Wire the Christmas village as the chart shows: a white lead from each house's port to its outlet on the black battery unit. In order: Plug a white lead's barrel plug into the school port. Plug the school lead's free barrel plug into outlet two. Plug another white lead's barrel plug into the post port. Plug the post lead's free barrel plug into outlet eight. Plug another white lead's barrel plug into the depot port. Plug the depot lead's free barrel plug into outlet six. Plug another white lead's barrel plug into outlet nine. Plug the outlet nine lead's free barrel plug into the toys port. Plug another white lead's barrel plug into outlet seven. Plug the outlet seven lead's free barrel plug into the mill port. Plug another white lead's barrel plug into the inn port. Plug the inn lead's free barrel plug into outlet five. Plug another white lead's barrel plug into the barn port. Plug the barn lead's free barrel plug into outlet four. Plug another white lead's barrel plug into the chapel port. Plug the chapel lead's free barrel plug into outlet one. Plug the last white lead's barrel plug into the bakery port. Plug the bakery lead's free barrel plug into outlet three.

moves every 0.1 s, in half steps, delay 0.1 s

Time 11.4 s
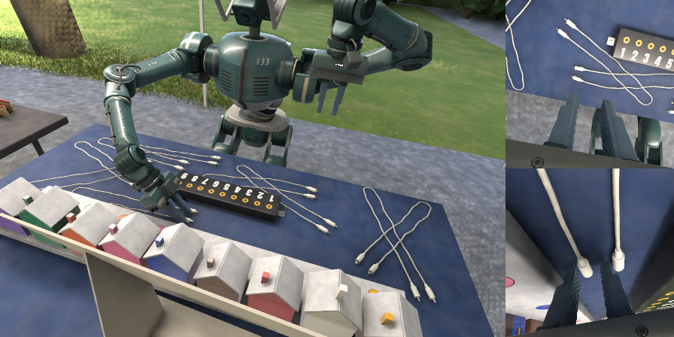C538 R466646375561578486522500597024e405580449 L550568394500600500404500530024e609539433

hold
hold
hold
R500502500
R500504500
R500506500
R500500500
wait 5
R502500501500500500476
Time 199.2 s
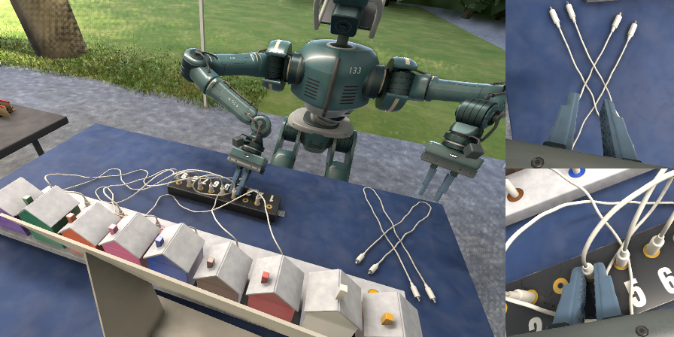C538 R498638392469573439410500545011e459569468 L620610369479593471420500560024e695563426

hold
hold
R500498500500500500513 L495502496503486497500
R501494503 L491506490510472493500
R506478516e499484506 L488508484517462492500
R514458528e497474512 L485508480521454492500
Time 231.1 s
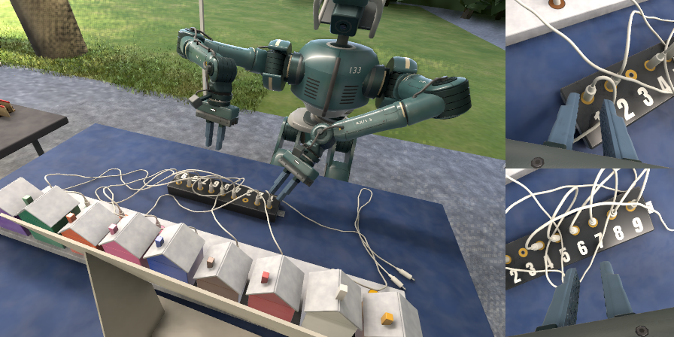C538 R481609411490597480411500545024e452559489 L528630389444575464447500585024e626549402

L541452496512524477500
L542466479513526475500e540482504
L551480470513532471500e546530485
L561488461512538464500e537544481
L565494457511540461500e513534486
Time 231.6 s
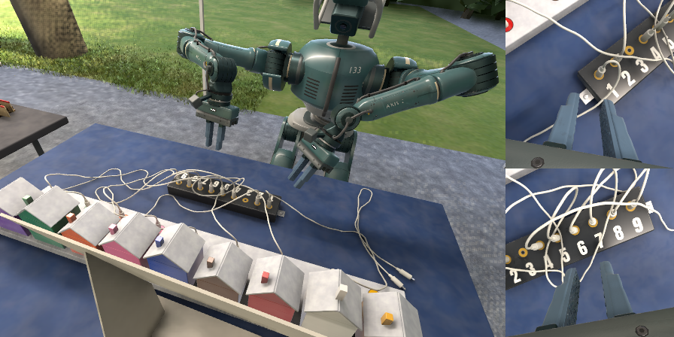C538 R481609411490597480411500545024e452559489 L541619386457589486470500595024e636547402

L564498454509542460500e493522490
L565500452504542460500
L566502450501540459500
L566502450497540457500
L565500452494540458500
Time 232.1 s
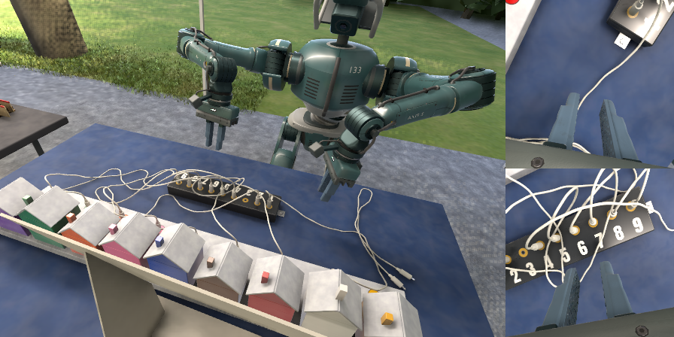C538 R481609411490597480411500545024e452558489 L559619373491600501508499600024e632551400

L566500450489540460500e472492505
L567500449487540461500e475488507
L564500450485540460500e486490507
L564502450482540461500e494492504
L564510450479540462500e503492503
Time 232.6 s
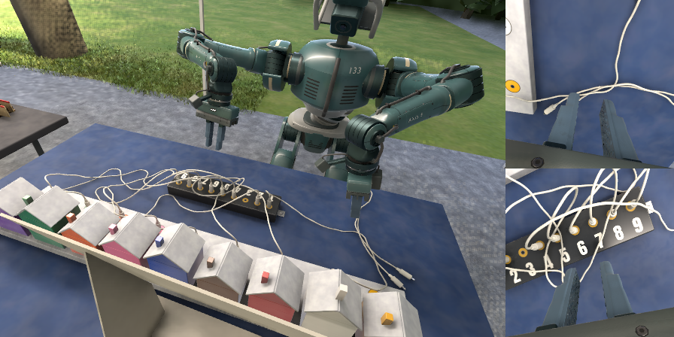C538 R481609411490597480411500545024e452559489 L576619359526596487544500590024e627549401

L560518452478540466500e514502498
L557534455475540467500e524518491
L549548458472540470500e528534486
L535556465472536474500e524542486
L522556475475532478500e519550487
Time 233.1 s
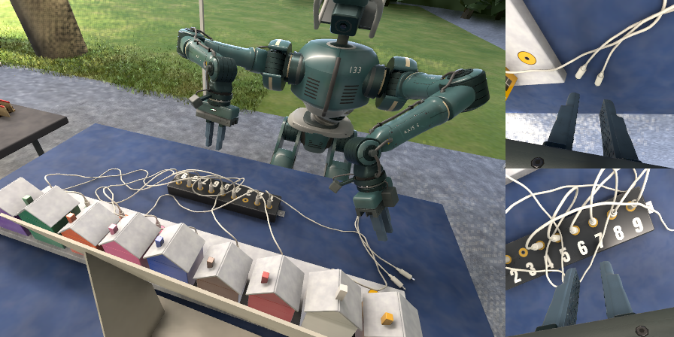C538 R481609411490597480411500545024e452559489 L591627347542578454574500567024e632555399

L512550483482524486500e516550488
L509540489490512493500e510540491
L505524493495504498500
L502510496
hold
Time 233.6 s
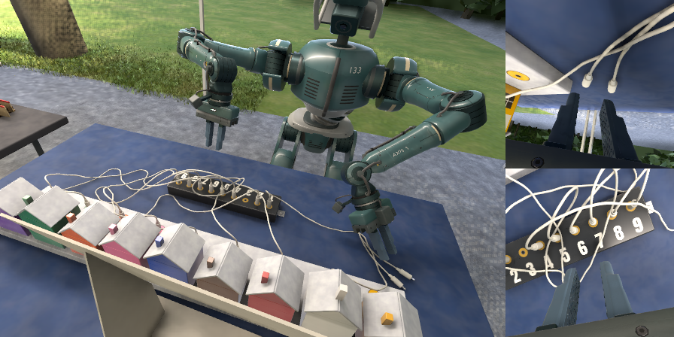C538 R481609411490598480411500545024e452559489 L594638343541568439583500556024e634564397

hold
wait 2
L507504490
L512508477
L518514469500502500500
L523520464e512522497
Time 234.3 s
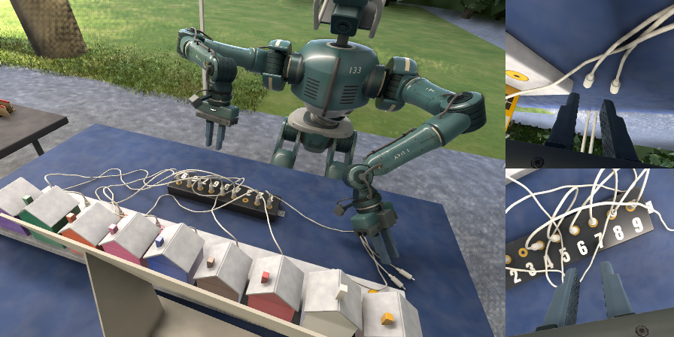C538 R481609411490597480411500545024e452559489 L596639340541568439583500555024e635565397

L520524470e515536496
L512526477
L506524487
L502522496
L500520500
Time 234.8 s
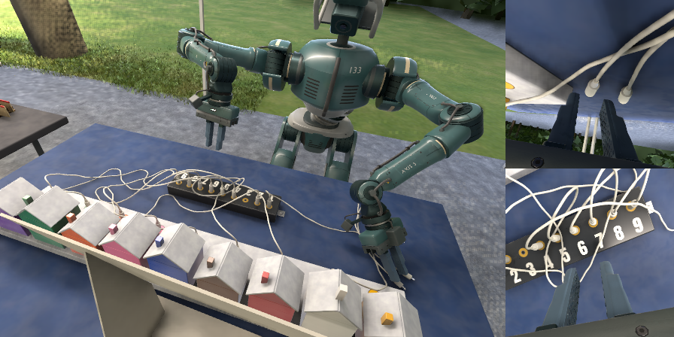C538 R481609411490597480411500545024e452558489 L599645334540568439584500555024e637572396

L500514500
L500510500
L500508500
hold
L500502500
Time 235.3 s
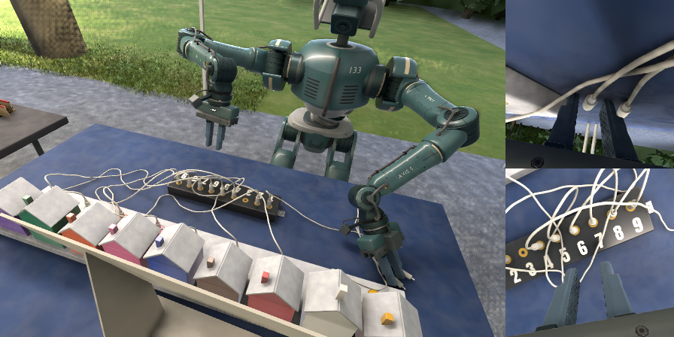C538 R481609411490597480411500545024e452558489 L599648334540568439584500555024e636574396

hold
hold
L502500501500502500476
L505498502
L504498502500500500500
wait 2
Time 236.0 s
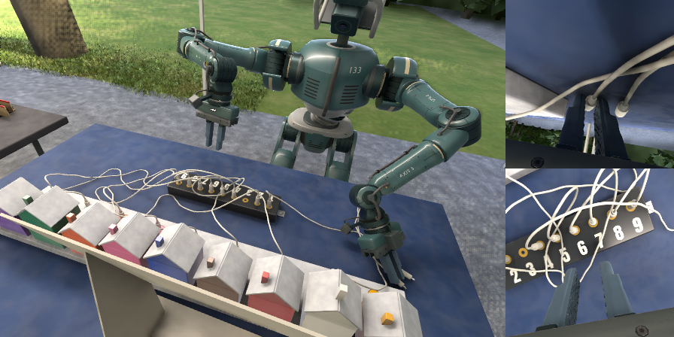C538 R481609411490597480411500545024e452558489 L600648334540568438584500554011e637573396

L500498500
L500486500
L500474500502496501500
L500472500508486506500
L500474500516476514500
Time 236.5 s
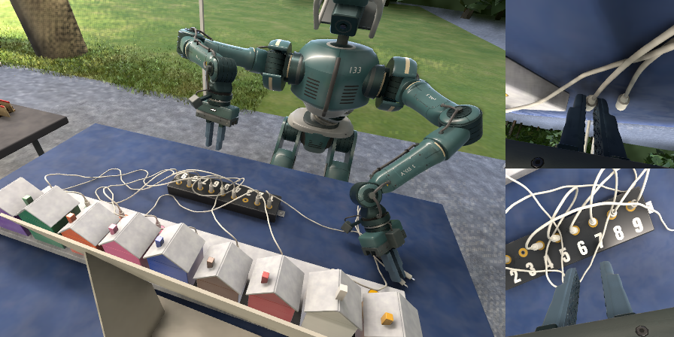C538 R481609411490597480411500545024e452558489 L600645334541569440583500556010e637571396

L500472500522466520500
L500468500524460524500
L500468500525456527500
L498468499522456529500
L496468498517456530500
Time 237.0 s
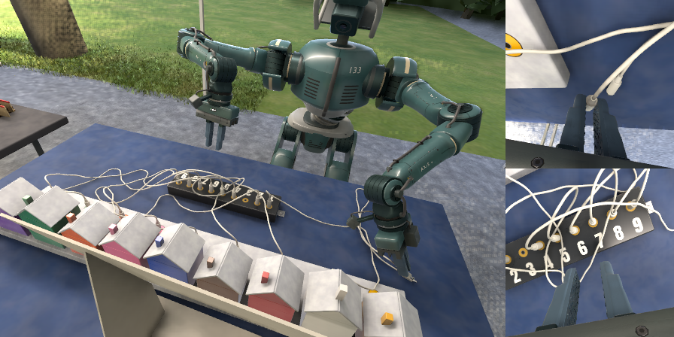C538 R481609411490597480411500545024e452558489 L600637334540587472558500582010e634571396

L496468498515456531500
L494468499513456534500
L492470499511458535500
L489470495508456536500e506490501
L485474494504456535500
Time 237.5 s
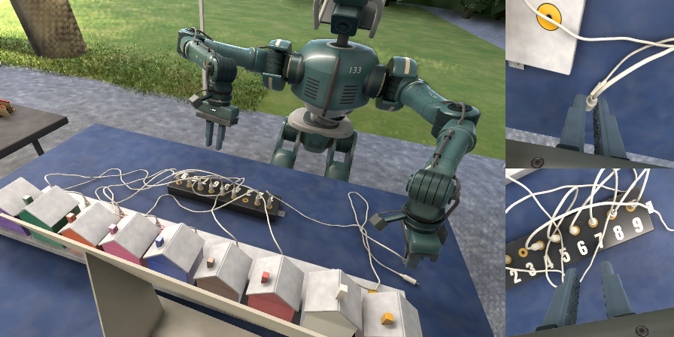C538 R481609411490597480411500545024e452558489 L598628334517599496520500598010e634570396

L479476493502456536500
L475482493499456537500
L471488491497456536500
L469492491493456536500
L469498491489456535500
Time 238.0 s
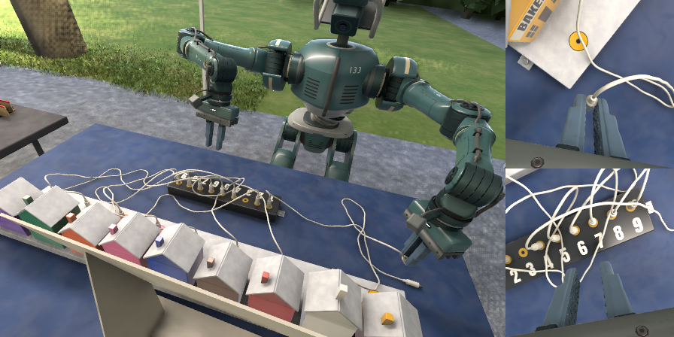C538 R481609411490597480411500545024e452559489 L592623332484599496478500597010e643571397

L469502491486456536500
L469506491485458535500e559510511
L472510490482456531500
L475514491479456528500
L479520493477458527500
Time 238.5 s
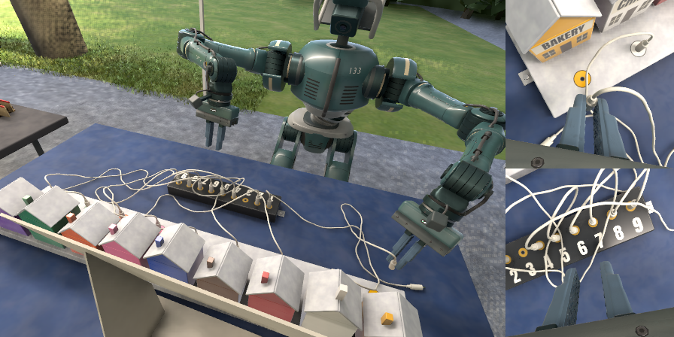C538 R481609411490597480411500545024e452559489 L584624329462587470440501580010e658574400

L485524495478460525500
L490524498480466520500
L493526501488480512500
L497530501495492507500
L500518500
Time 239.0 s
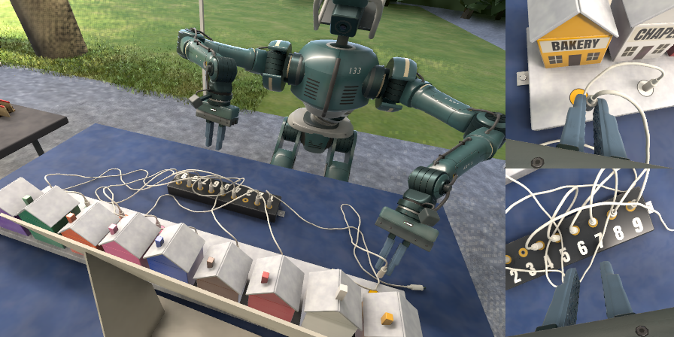C538 R481609411490597480411500545024e452559489 L580631328459574446420500560010e663579401

hold
L500500500
hold
hold
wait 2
L499500497
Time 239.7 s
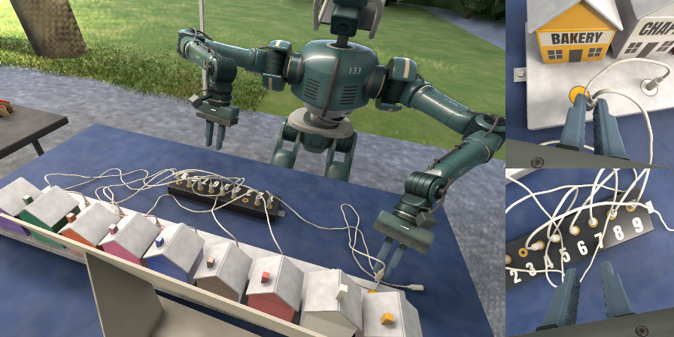C538 R481609411490597480411500545024e452559489 L580633328459573445420500560010e663579401

hold
L500500500
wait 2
L499512497
L496520494
L494522493
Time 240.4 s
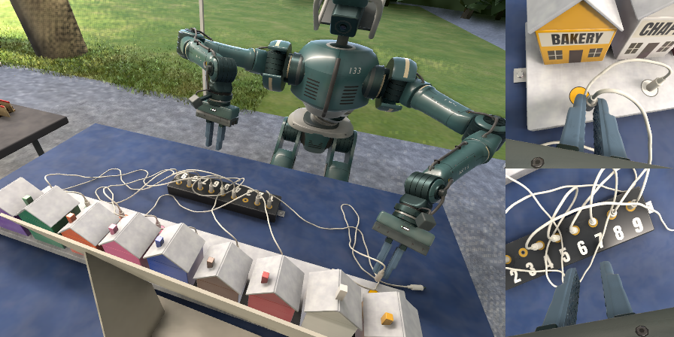C538 R481609411490597480411500545024e452559489 L580634328459573445420500560010e662580401

L497518492
L500510489
L502504486
L503500484
L502500486
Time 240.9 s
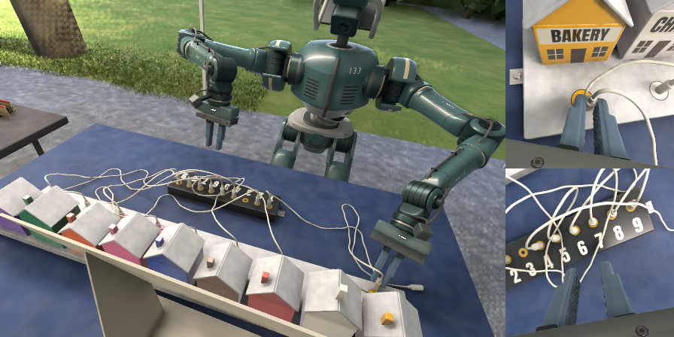C538 R481609411490597480411500545024e452559489 L580637325459573446420500560010e660582400

L502500490500498500500
hold
L500504500
L499508502
L499514502501500498500
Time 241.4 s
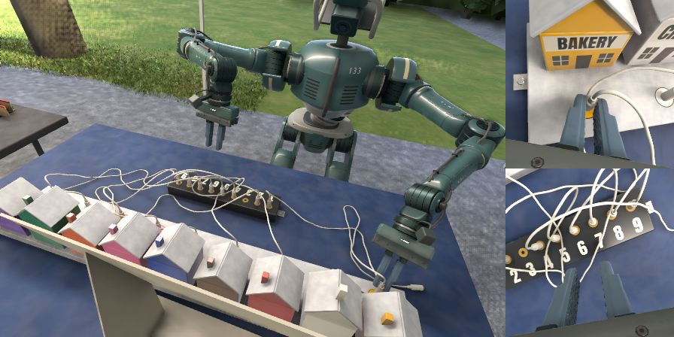C538 R481609411490597480411500545024e452559489 L580638323460573445419500559010e659583400

L502516501
L503520503503500497500
L503524503
L503526503
L503530503506500496500
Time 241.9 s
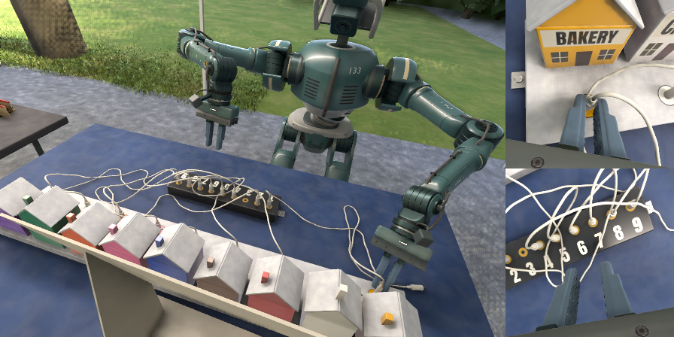C538 R481609411490597480411500545024e452559489 L580639323460573445419500559010e659583400

L503532503
L505532504
L505532504
L503530503506500496500
L503524503503500497500
L502516501e495496498
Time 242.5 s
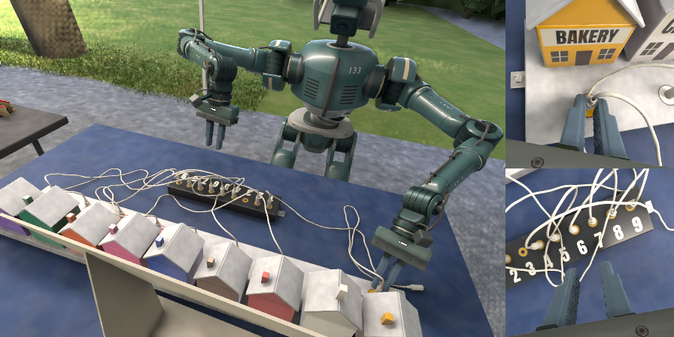C538 R481609411490597480411500545024e452559489 L580640323460573445419500559010e659584400

L502510501503500499500
L500504500
L500502500500500500500
hold
hold
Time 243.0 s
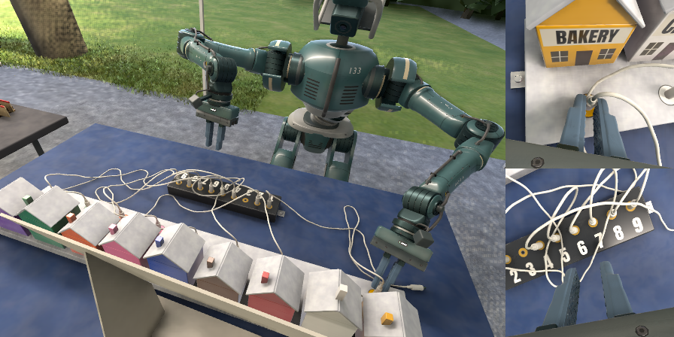C538 R481609411490597480411500545024e452559489 L580640323459573445419500559010e659583400

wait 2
L500498500
L500492500
L500488500
L501486498500500500500
L508490488
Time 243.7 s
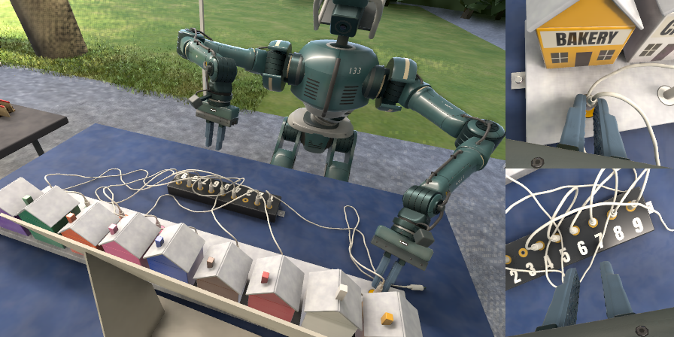C538 R481609411490597480411500545024e452559489 L580638323460573445419500559010e659582400

L512498477
L513500471
L516498470
L515500472
L512500477
